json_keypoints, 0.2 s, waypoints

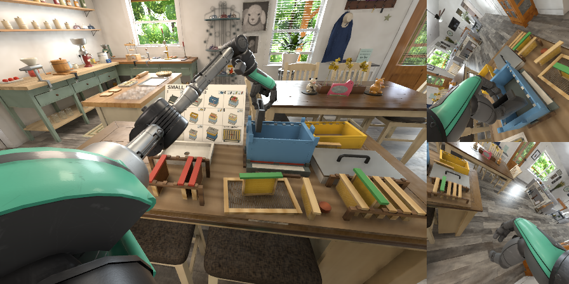R 382 -405 1271, -1 0 -100, 100 0 -1, 28, tips 15 26 124, 24 68 126, 6 68 125, -10 40 66, -21 39 60. L 625 358 1179, 14 10 -98, -60 80 0, 16, tips 15 -32 124, 24 -62 125, 7 -63 125, -10 -42 56, -22 -42 51. Base. Head 45 32. Camera 82 63 1420, 58 59 -55, 70 -71 -3
{"right": {"points": [382.6, -405.3, 1390.7, 357.9, -404.9, 1270.8, 405.7, -405.1, 1270.5], "thumb": [15.1, 25.6, 124.1], "index": [23.7, 68.3, 125.5], "middle": [6.1, 68.5, 125.2], "ring": [-9.8, 39.9, 65.9], "little": [-21.1, 38.7, 59.9]}, "left": {"points": [608.4, 345.7, 1297.0, 614.6, 372.4, 1178.8, 636.0, 343.8, 1178.8], "thumb": [15.0, -31.6, 123.8], "index": [23.8, -61.7, 125.1], "middle": [6.5, -62.7, 124.7], "ring": [-10.0, -42.1, 56.1], "little": [-21.9, -41.9, 50.5]}, "base": [0.0, 0.0, 0.000], "head": [0.777, 0.558]}

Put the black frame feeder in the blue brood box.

{"right": {"points": [382.4, -405.1, 1390.8, 357.4, -404.7, 1270.9, 405.7, -404.9, 1270.6], "thumb": [14.4, 25.0, 124.1], "index": [23.6, 67.4, 125.4], "middle": [6.0, 67.7, 125.2], "ring": [-9.8, 39.9, 65.4], "little": [-20.8, 38.6, 59.9]}, "left": {"points": [607.7, 346.3, 1261.4, 619.1, 366.7, 1143.2, 631.7, 349.9, 1143.4], "thumb": [16.1, -42.9, 120.9], "index": [22.8, -55.2, 123.2], "middle": [6.2, -58.4, 123.3], "ring": [-9.5, -40.9, 57.4], "little": [-21.6, -41.9, 50.4]}, "base": [-0.1, 0.0, 0.000]}
